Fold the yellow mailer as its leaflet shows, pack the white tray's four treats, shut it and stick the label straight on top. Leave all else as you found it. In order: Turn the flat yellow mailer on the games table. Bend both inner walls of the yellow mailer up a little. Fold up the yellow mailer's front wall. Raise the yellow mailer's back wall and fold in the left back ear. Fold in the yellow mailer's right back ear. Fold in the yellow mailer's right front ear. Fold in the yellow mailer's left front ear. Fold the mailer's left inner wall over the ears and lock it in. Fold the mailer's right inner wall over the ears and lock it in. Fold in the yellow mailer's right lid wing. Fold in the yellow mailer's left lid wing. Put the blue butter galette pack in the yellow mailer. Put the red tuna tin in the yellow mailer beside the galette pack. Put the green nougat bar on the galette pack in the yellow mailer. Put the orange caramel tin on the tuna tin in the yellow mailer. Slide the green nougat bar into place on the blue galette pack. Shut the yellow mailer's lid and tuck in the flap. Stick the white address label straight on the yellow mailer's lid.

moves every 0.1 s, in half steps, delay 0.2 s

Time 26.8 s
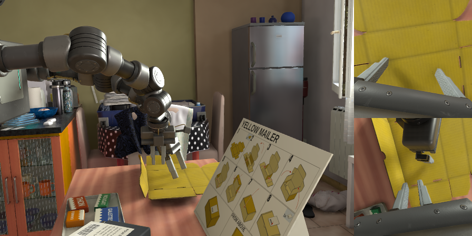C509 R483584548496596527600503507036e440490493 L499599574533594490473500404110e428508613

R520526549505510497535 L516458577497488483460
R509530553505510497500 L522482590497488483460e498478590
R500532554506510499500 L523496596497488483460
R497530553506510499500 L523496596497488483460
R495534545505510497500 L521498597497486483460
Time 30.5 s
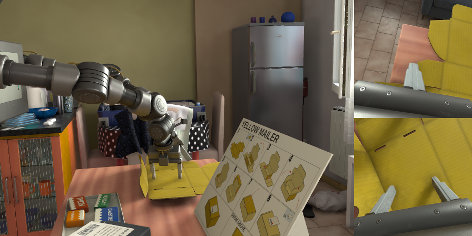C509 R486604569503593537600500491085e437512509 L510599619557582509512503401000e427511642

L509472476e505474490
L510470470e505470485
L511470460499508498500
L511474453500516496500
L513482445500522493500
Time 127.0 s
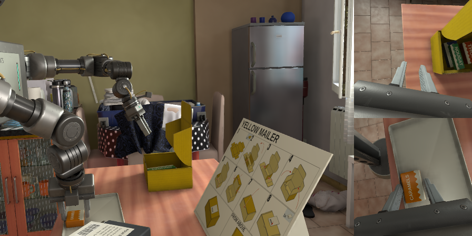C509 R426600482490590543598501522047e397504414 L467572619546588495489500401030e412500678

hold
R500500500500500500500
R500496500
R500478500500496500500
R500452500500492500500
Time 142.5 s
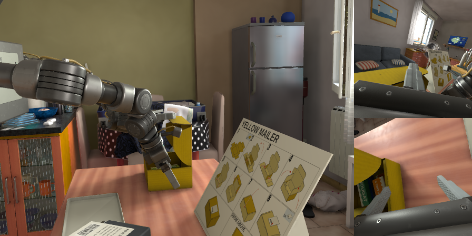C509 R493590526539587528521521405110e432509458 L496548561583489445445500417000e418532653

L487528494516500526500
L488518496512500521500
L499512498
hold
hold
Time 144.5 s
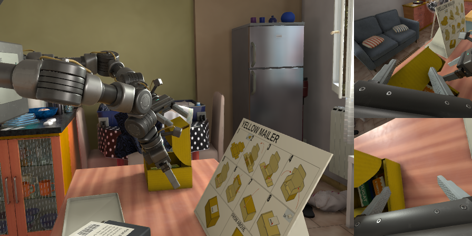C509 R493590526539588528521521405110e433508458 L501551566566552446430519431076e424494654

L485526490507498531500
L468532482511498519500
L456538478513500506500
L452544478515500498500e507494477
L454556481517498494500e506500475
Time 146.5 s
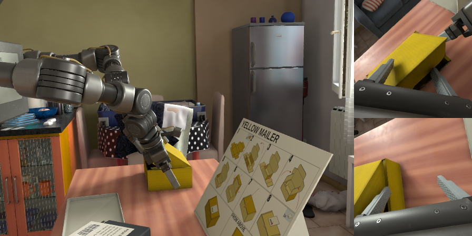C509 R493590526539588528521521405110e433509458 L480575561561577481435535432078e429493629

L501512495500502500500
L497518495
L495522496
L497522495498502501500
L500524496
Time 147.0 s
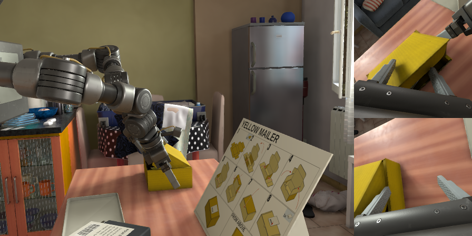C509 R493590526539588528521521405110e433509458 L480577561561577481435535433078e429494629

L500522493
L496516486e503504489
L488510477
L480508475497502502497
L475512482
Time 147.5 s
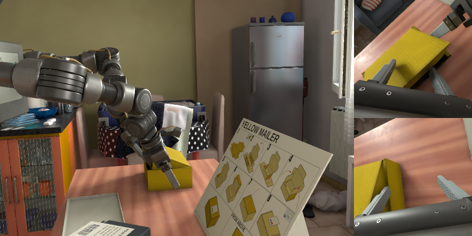C509 R493590526539588528521521405110e432508458 L477580560561577482435536433077e430495627

L480522491
L490524495
hold
L502508499
hold
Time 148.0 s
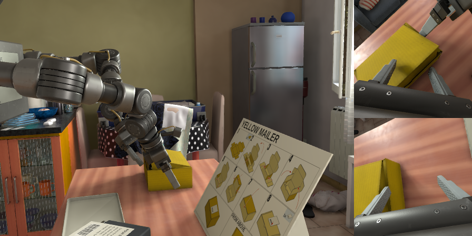C509 R493590526539588528521521405110e433508458 L473583557561577480434535433075e430498626

R504504500500500500500 L504504500
hold
hold
L500500500500500500500
hold
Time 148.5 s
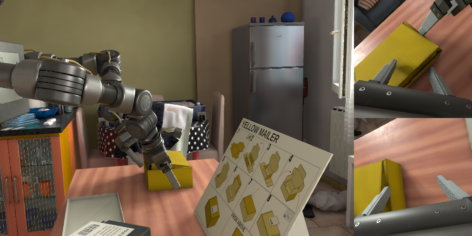C509 R493590526539587531522524405110e432509457 L473583557560577480434534433075e430498626

R500504500496500500465
R500486500 L500506500500498500500
R499462498 L497514499499496498500
R495448491 L496520498
R488444484 L495520499
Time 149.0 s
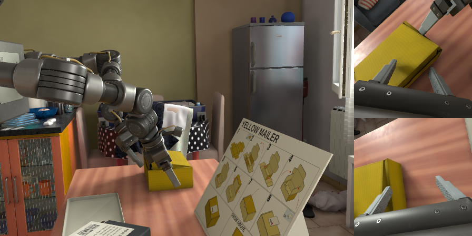C509 R493588526539587529521522405087e432507458 L473584557561577481435535433075e430499625

R476442461e482458455 L497520499
R465438439 L497522499
R456452417493490504500 L498520501
R454472404486478508500 L500512500
R454488397481472511500 L500508500
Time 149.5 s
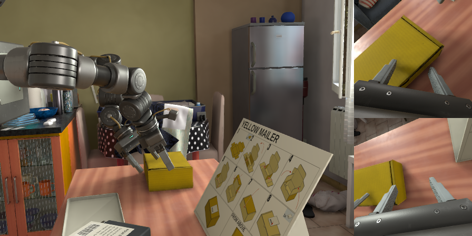C509 R487572514538588528523520405075e427497445 L472589557562576481435535432075e430503625

R454494397478470511500e463470450
R454496397477470509500e463470455
R456496396477470509500e461474456
R453498395477470509500e460480457
R455496394478470506500
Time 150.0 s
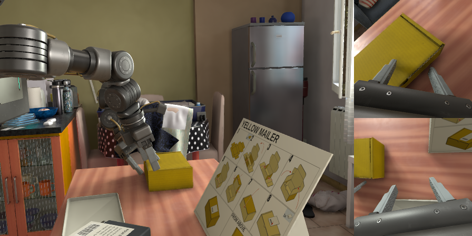C509 R476570491526594520544507410075e417490431 L472590557562576481436535432075e429503625

R457494398476472503500
R455496399476472503500
R454494397475470501500
R456494396477470500500
R455496399478472499500e438496456
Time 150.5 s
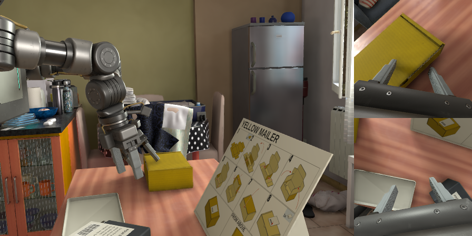C509 R464568463519598506566492425075e404487420 L472590557562576481436535432075e429503625

R455496399477472497500e435496458
R456508400476470496500
R460526407476470496500
R472542435481476495500
R485550464485482495500
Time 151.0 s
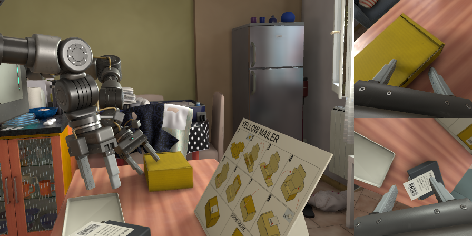C509 R453568437522597492582477448075e388489409 L472590557562576481436535432075e429503625

R497534490491490496500
R499516498
hold
hold
R499526503503500501500
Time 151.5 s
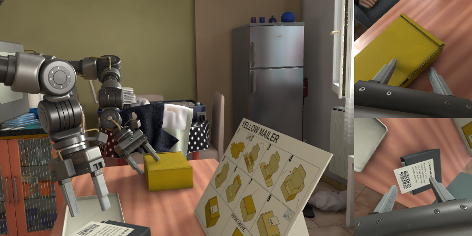C509 R450577430526596486587470460075e385492407 L472590557562576481436535432075e429503625

R501550502
R502558499502500499500
R508546498
R508528498
R511508498
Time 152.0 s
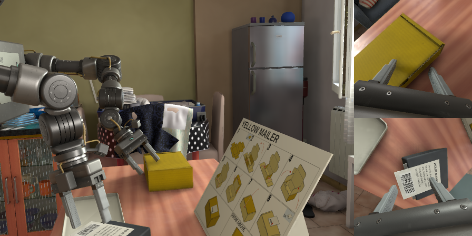C509 R451587430526596487587471460075e386496408 L472590557562576481436536432075e429503625

R510498497
R510494497
R505490497
R503486498
R506482499
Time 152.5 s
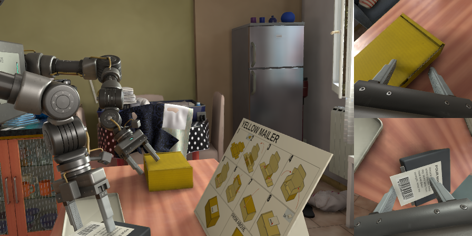C509 R453587429526596488587471460076e387496408 L472590557562576481436535432075e429503625

R508482498500500500479
R505484497
R502488499500500500460
R498494501
R495498503500500500460
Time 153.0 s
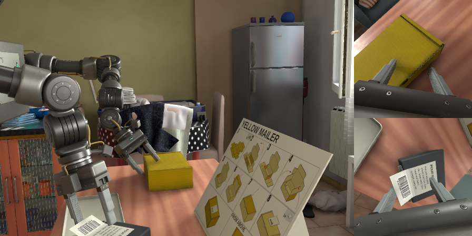C509 R453583429526596488587471460057e387495408 L472590557562576481436535432075e429503625

R493502504500500500472
R493504504500500500472
R493504504
R497504502
hold
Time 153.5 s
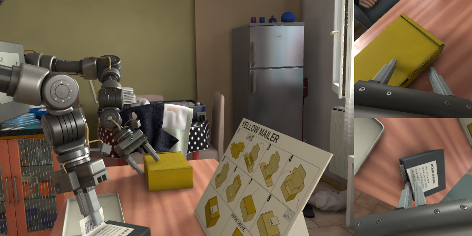C509 R451583430526596488587472460000e386495408 L472590557562576481436535432075e429503625

hold
R508480498e501486502 L500494500
R513454494 L498482501
R521422492 L495466508497498502500
R525404494 L491458520493496504500e502466529
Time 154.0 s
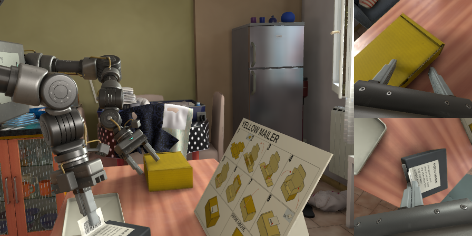C509 R452579430526596488587472460000e386493408 L472588557561577481435535432075e430502625

R529398517 L487446543490496506500e495458561
R532412546e540444527 L484442566486494508500e490456588
R534444580e558438542 L490456588485494509500e483466611
R532472600e569444552 L496476598485494509460
R530490608500498500500e572460557 L501484602486494508460
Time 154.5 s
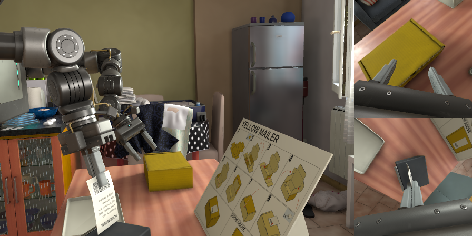C509 R459558437527596488587471460000e392481413 L469576570558578476437525427075e428493643

R530496608500494500500e571472560 L503488601485494507460
R530498608499488498500e568480562 L500488600485494507460
R529496609499484498500e563484562 L500488600484494508472
R526496608501482497500e558486565 L500488600484494508500
R529496609501480497500 L501488598484494505500
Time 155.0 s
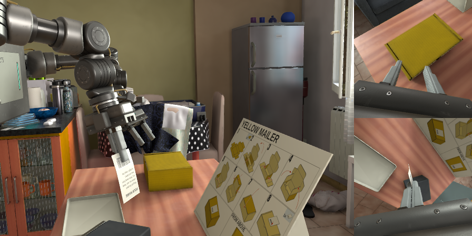C509 R467556465528595489589470466000e410474429 L469573596554578469440510421032e415492673

R530498608500480496500 L499490580488496503500
R530498608500480496500 L500492558490498503500
R530496608501480497500 L500496531495498503500
R530498608501480497500e545490582
R530498608501480497500
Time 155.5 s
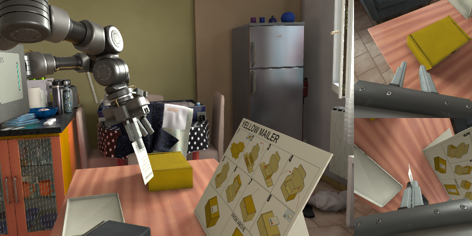C509 R474555493532595494593467483000e424471447 L469570614553576463442500418030e402494690

R530496608500480496500
R529496609501480497500
R529496609501480497500
R529496609501480497500e523500589
R529496609500480496500e518498592 L500500500
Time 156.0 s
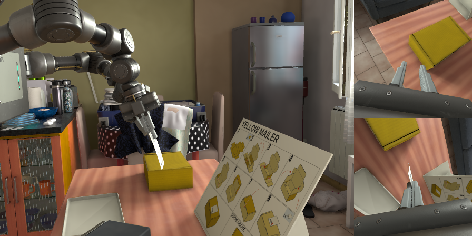C509 R481555518534594499594466497000e433471469 L469570614553577463443500418030e402494690

R526498608500480496500e515502589
R523500610501482497500e512508593
R517506609501488497500e508514594
R510510609e503516601
R504512587
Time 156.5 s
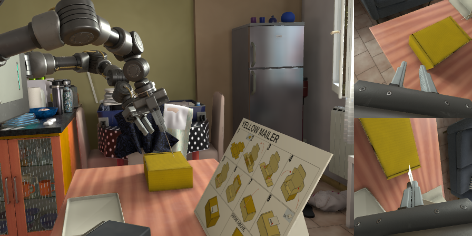C509 R488555550536593505592463514000e437472494 L469570614553577463443500418030e402494690

R497510565
R498506532
hold
R501500497
hold
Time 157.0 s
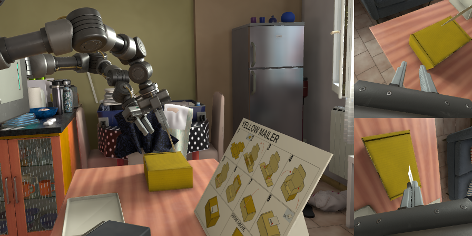C509 R488557564537593505592463514000e436475508 L469570614553576463443500418030e402494690

hold
hold
L498500501
L496498500
L496498500
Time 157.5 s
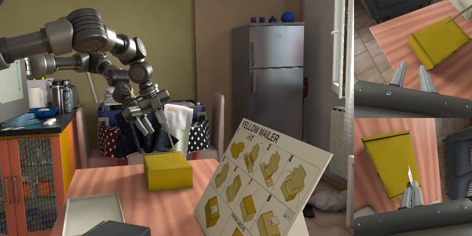C509 R488557564537593505592463514000e436475508 L469570614553576463443500418030e402494690

hold
hold
R510512501 L511498491499506498482
R521526499 L528496481499514498500
R526534501 L548496471498522497500
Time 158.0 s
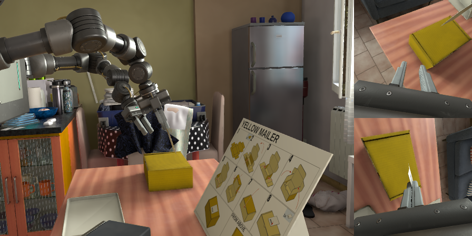C509 R488557564537593505592463514000e436476508 L468570614553576463442500418030e402494690

R526532501502500499500 L562494463497528495500
R514526501501500495500 L566494458496532493500
R499520498501500490500 L566492458496532493500e539500453
R482516497502500485500 L564492459494530494500
R468516494504500479500 L565492456495530496500
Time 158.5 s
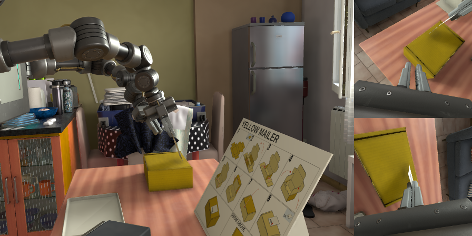C509 R493565564539592506591461514000e437481509 L482569606546573450425501433012e410496681

R464522494504500476500 L557498447495532496500
R464524494503500475500 L547500439494532494500
R466528495503500475500 L524508432495530496500
R470532497503500475500e501518502 L508514428495530496500
R475532497503500477500e502524511 L497514425493530497500
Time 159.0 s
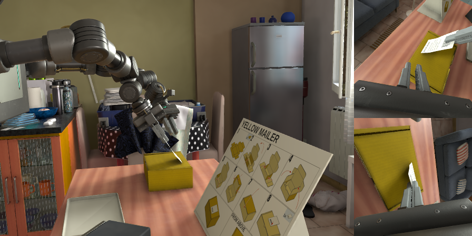C509 R485571563558581509580441512000e439484503 L497569590530569434409502459012e421499663

R477530497504500479500 L494516424493530497500
R483530499505500481500 L493518423493528497500
R487530498503500482500 L493524423496522498500
R493524500501500486500 L495536433497512499500
R493516500501500490500 L494548448
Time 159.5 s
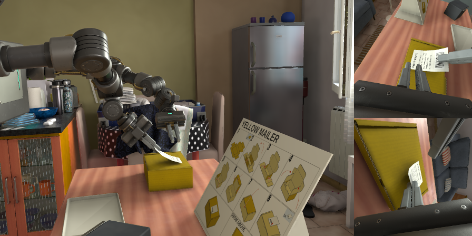C509 R480578562571570511569428510000e439492505 L496573573515565425402502482012e427505645

R497508499 L497548469
L500540484
L499534494
R500500500500500500516 L499526498
R500498500 L497514499
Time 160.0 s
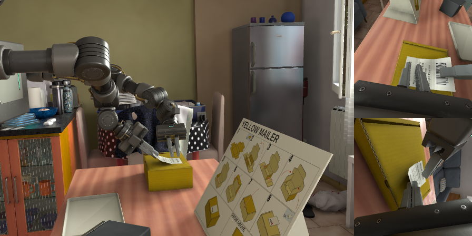C509 R479581562575565512565424510000e439495506 L495584563513564424401502485012e427514636

R500496500
hold
R500496500
R489490497 L501510502
R474478495 L501508502
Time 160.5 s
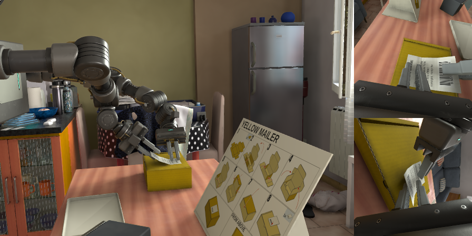C509 R479580562575565512564424510016e439494506 L495585563513563424401503485012e427515636

R457464491e498468515 L500496500
R448450484e492444526 L496484500
R454442470e490426518 L472476496e501468539
R464438456e486414504 L447480494
R477448455e485420498 L452496494
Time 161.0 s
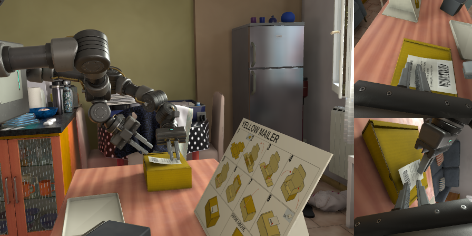C509 R469571558575565512564424510016e438484509 L493583562513564424401502485012e427512639

R486464466e489444493 L475516497
R496482481 L493526497
R502494492 L500528500
L500516500
hold
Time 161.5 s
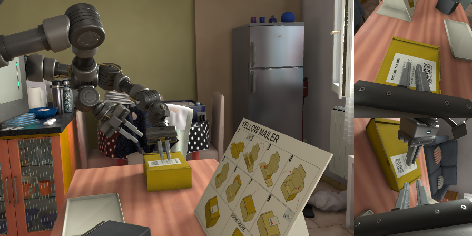C509 R465562551575565512565424510016e436472507 L487585561513564424401503485012e426512644

L498496501
L496482500
L474476495
L449482493
L453500496
